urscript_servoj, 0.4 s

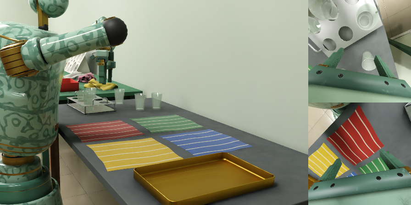R joints 121 2 -83 108 -107 111 -109, 343 62 218, 0 0 -100, 0 100 0, 110. L joints 85 109 -70 114 133 -110 27, 323 544 140, -2 -1 -100, 26 97 -1, 88. Torso joints 217. Base. Camera 466 -1333 400, 7 98 -20, 100 -6 3
servoj([2.1151, 0.0276, -1.4543, 1.8811, -1.8752, 1.9429, -1.8991]) # right
rq_move(0) # right
servoj([1.4870, 1.9021, -1.2234, 1.9884, 2.3128, -1.9267, 0.4684]) # left
rq_move(51) # left
set_torso([0.217])
set_base([0.000, 0.000, 0.0000])

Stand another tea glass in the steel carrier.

servoj([1.4199, 1.6005, -1.0805, 1.8187, 2.3034, -2.0611, 0.6592]) # left
